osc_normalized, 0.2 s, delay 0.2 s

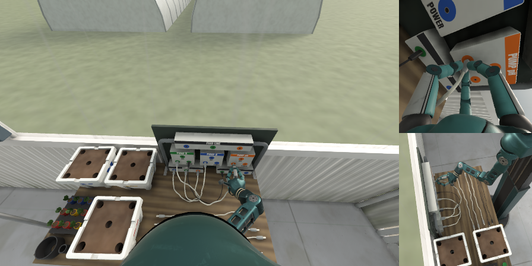R 480 -250 943, 96 -18 -22, 0 -78 63, 11, tips 0 -15 152, 10 6 154, -12 7 153. Base. Camera 108 -8 1694, 67 -7 -74, -10 -100 0

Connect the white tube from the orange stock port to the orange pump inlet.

[0.025, -0.003, 0.010, 0.000, 0.000, 0.000, 0.32, 0.000, -0.003, 0.007, 0.003, 0.001, 0.019, -0.001, 0.004, 0.007, 0.000, 0.000, 0.000]
